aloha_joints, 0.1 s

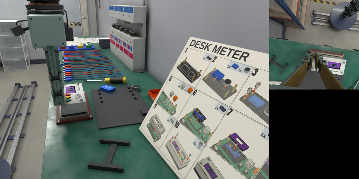R joints -14 39 111 0 30 143, 730 174 79, 0 0 -100, -78 63 0, 8. Torso joints 146. Base. Camera 1214 -178 346, -48 79 -40, 85 52 1
[-0.244, 0.682, 1.931, -0.002, 0.526, 2.491, 0.04, 0.146, 0.000, 0.000, 0.000]

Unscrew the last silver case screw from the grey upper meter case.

[-0.240, 0.685, 1.923, 0.000, 0.532, 2.186, 0.04, 0.146, 0.000, 0.000, 0.000]
